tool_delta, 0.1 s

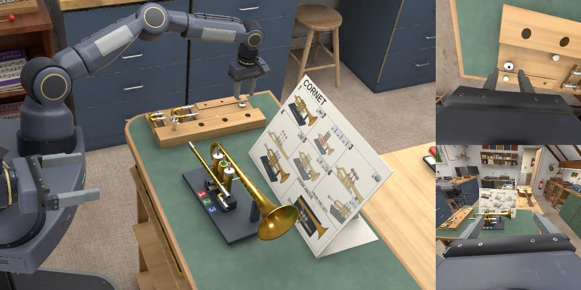R -196 731 736, 90 15 42, 44 -13 -89, 110. L 161 1067 1496, 0 100 0, -89 0 -46, 42. Base. Camera 1130, 5 65 75, 100 -7 0

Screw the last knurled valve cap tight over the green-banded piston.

R500500500500500500500 L500500504 B500500500
